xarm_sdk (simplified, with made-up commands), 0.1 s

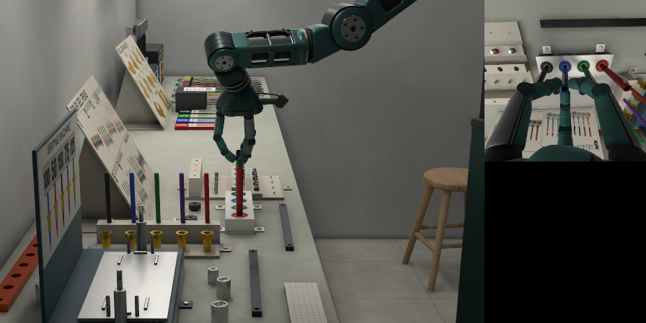R 276 447 136, 0 0 -100, -53 85 0, 12, tips 0 -15 153, 12 7 153, -12 7 152. Base. Camera -1227 1226 564, 86 -45 -25, -46 -89 1
arm.set_servo_cartesian([276.3, 447.2, 136.2, 180.0, -0.1, -148.1])
arm.set_gripper_position(69)
arm.move_thumb(0.0, -15.5, 152.6)
arm.move_index(12.0, 6.9, 152.9)
arm.move_middle(-11.8, 6.8, 152.1)
base.move(0.0, 0.0, 0.0)

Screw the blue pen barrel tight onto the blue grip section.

arm.set_servo_cartesian([275.7, 446.2, 136.2, 180.0, 0.0, -124.5])
arm.set_gripper_position(91)
arm.move_thumb(0.0, -17.9, 152.6)
arm.move_index(12.8, 7.2, 152.7)
arm.move_middle(-13.4, 7.6, 152.2)
base.move(0.3, 0.0, 0.0)
